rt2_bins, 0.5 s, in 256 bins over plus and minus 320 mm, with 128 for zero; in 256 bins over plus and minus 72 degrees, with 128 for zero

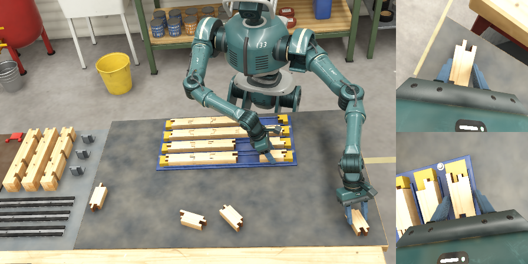R 427 205 33, -15 38 -91, 93 37 0, 59. L 619 572 29, 32 25 -91, 61 -79 0, 43. Base. Camera 1599 593 1332, -63 -38 -68, -42 90 -12

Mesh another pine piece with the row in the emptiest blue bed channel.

0 126 108 149 125 126 120 118 112 121 152 125 131 124 177 128 128 128
